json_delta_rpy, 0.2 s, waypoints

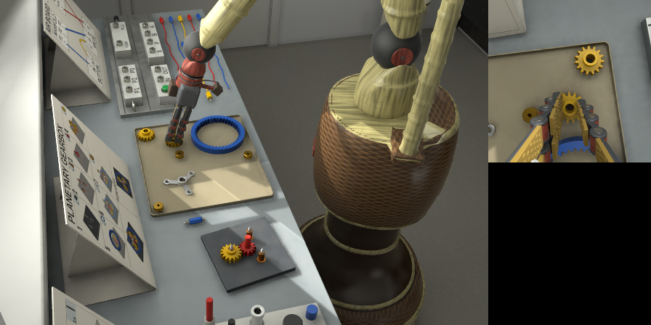R 599 133 43, 26 9 -96, 32 -95 0, 21. Base. Camera 265 1357 1085, 8 -73 -67, -99 -14 4

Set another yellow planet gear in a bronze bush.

{"arm": {"position": {"x": -0.6, "y": 1.6, "z": 29.9}, "grip": 0.00}, "base": {"forward": -0.1, "left": -0.1, "turn_left": 0.0}}
